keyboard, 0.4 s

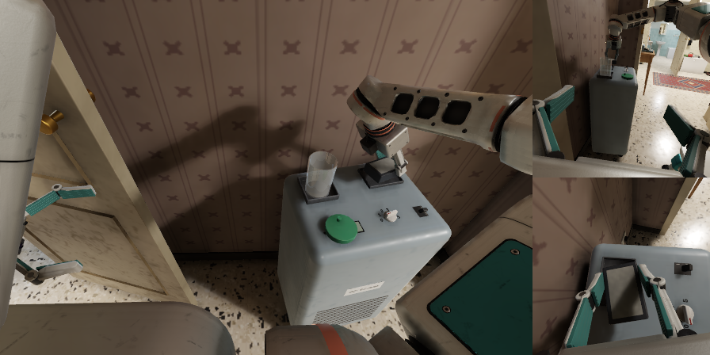R 340 486 531, 49 84 24, 46 -2 -89, 59. L -331 412 278, 96 11 25, 23 12 -96, 144. Camera 1280, 0 72 70, 100 0 0

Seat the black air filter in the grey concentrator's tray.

R> d9 f21 w12 i2 e11 l3 x10
